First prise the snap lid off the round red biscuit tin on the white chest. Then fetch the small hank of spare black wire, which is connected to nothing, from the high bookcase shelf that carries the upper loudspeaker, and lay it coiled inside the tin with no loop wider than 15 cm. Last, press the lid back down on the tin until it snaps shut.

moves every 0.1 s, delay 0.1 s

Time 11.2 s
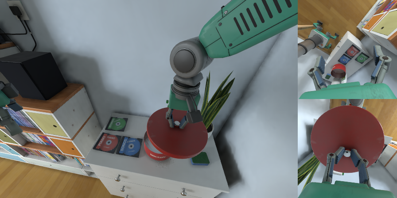C533 R533576308500600500404500526018e576469256 L400577325500600500442500582116e345551267 E516533

E637395
E628402
L501498498 E605420
E570446
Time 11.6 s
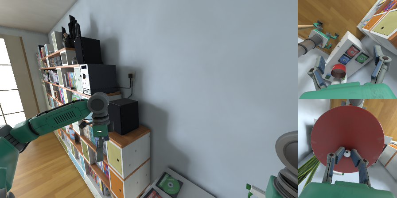C509 R571586279500600500431500573018e580479212 L466587363500600500493500600116e389561342 E547509

R500498498
hold
hold
hold
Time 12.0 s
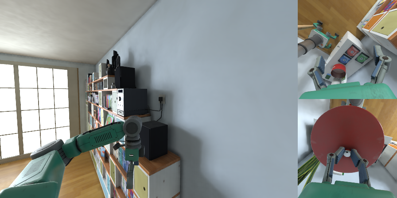C503 R577588270500600500441500581018e577481203 L484589367500600500506500600116e405563356 E554503

hold
hold
hold
B505504500
